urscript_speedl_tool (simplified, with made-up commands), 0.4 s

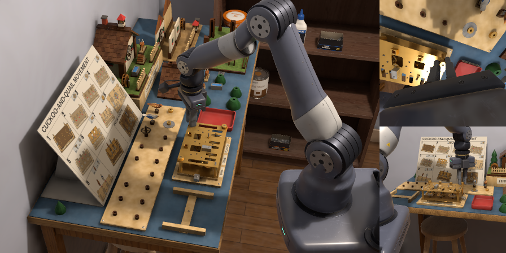R 10 1077 1273, 0 100 0, -40 0 92, 16. Camera 1160, 0 65 76, 100 0 0

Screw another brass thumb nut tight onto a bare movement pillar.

speedl(in_tool([0.000, 0.001, 0.000, -0.01, -0.01, 2.23]), a=5)
rq_move(234)
